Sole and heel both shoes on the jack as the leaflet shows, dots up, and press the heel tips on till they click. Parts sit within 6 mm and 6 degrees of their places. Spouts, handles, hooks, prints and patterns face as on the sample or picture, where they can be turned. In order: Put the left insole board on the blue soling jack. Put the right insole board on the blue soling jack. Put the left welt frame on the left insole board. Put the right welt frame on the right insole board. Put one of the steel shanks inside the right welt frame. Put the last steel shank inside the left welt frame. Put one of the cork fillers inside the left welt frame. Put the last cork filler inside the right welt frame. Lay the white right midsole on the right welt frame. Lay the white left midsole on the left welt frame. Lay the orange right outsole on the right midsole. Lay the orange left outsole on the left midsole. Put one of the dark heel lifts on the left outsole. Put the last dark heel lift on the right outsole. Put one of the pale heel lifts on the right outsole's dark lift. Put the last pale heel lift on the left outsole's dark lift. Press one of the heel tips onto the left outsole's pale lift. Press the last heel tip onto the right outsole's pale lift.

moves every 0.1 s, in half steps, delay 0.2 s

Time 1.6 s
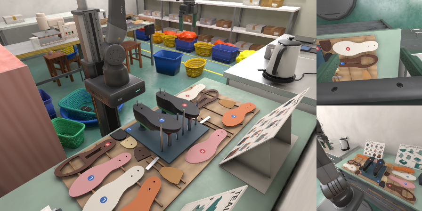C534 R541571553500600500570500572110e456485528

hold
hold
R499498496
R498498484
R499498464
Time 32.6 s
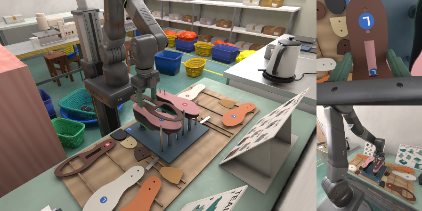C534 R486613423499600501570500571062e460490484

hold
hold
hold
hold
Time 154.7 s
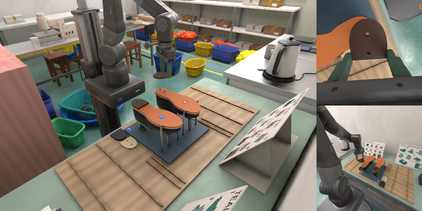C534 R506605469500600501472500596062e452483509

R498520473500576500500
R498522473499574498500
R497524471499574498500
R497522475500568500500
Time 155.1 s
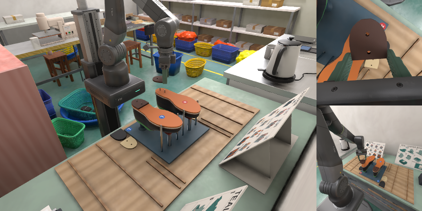C534 R506609462500600500527500596062e457485505

R498520477500558500500
R500516483500544500500
R500512489500530500500
R499504496500514500500
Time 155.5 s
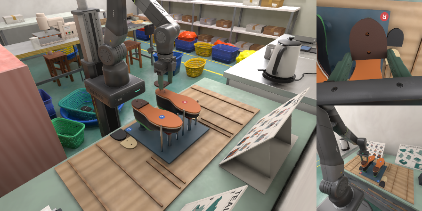C534 R506614457500600500565500576062e462486501

R497500499
hold
hold
R501508502
R503516501
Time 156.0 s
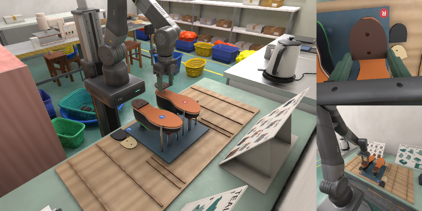C534 R506614457500600500570500572062e462487501

R500522500
R500520500
R498520501
R498520501
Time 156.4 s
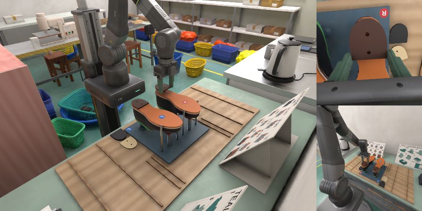C534 R506618457500600500570500572062e466488499

R498514501
R498508501
hold
hold
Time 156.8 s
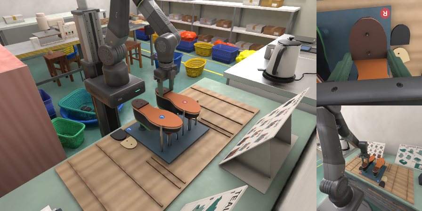C534 R506622457500600500570500572062e468489497

R500500500500500500510
hold
hold
R498500501
hold
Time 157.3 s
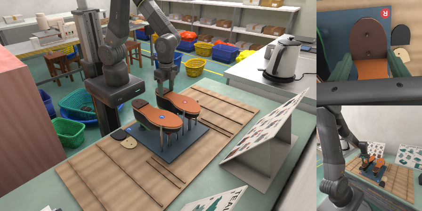C534 R506622457500600500570500572072e468489497

hold
hold
R500486500
R501472502
R507466502497508499500
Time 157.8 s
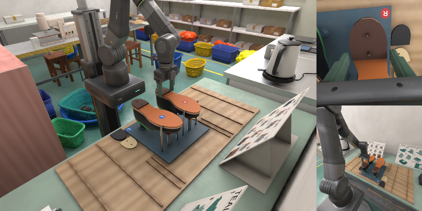C534 R506621457500600500570500572072e468489498

R518472502497520499500
R535482501497538497500
R552490501494556496500
R563498501494568496500
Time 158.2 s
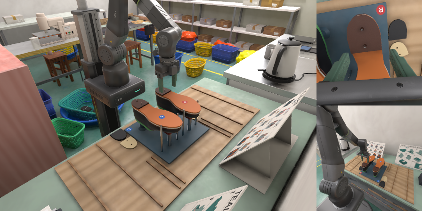C534 R510615457501600498580500560072e465488500

R569506501492574497500
R569512501492576497500
R567518502493576498500
R563532501491572499500
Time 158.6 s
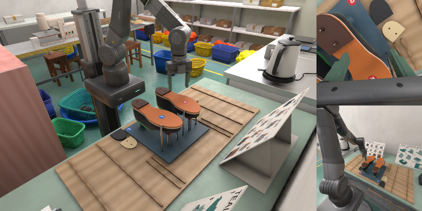C534 R525616457500600492599501512072e474491500

R556546502492566501500
R544564502494550500500
R529580502496534500500
R515592500497520499500
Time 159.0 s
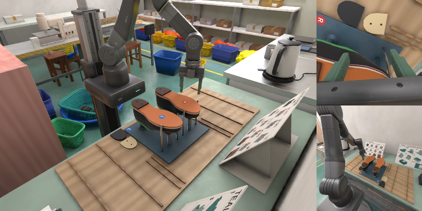C534 R537626457495599488594501466072e489499498

R504594500499510498500
R498574501
R496546501
R498520501
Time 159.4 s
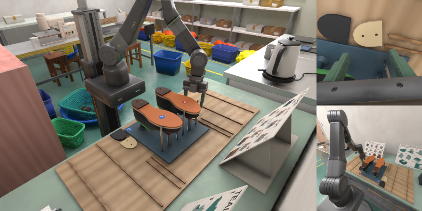C534 R539645457493599487590500457072e503509494

hold
hold
hold
hold
hold
